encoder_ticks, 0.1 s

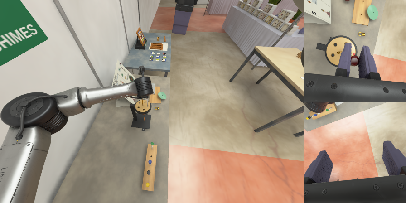R joints 135 8 -128 44 -38 103 -42, 607 -132 738, 1 5 -100, 94 -35 0, 94. L joints 95 14 -100 87 -123 67 76, 651 -14 407, 64 -8 -77, -13 -99 0, 18. Torso joints 498. Base. Camera 234 -7 840, 61 -6 -79, -9 -100 0
3579,2139,592,2544,1618,3218,1567,94,3134,2210,906,3035,648,2810,2907,18,498,0,0,2048

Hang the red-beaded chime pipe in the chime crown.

3579,2139,592,2544,1618,3218,1567,94,3124,2204,902,3021,637,2805,2913,9,498,0,0,2048
